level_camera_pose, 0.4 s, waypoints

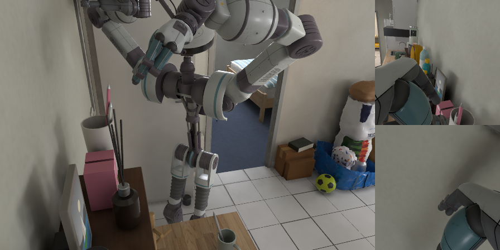R -293 81 1099, 10 -11 -99, -99 -3 -10, 119, tips 21 -14 152, 30 130 154, 6 130 155. L -111 207 623, -61 74 -28, -18 21 96, 11, tips 21 -35 153, 23 -80 155, 8 -55 93. Camera 997, 0 47 88, 100 0 0
R427520525510489401401497490119t500500500i500500500m500500500 L472552406439574472482521596011t500500500i500500500m500500500

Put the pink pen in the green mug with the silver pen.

R427520525510489401401498490119 L457559399441578479481512598012i499500500
